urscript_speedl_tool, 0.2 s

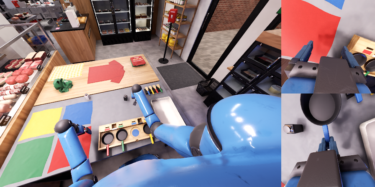R -30 729 535, 0 96 27, 100 0 -1, 13. L -430 734 210, -3 100 8, 93 0 36, 94. Base. Camera 820, 0 77 64, 100 0 0

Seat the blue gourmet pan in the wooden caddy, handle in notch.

speedl(in_tool([-0.194, 0.005, -0.062, 0.04, 0.09, -0.13]), a=5) # right
rq_move(254) # right
speedl(in_tool([0.000, 0.000, 0.000, 0.00, 0.00, 0.00]), a=5) # left
rq_move(0) # left
set_base([0.000, 0.000, 0.00])
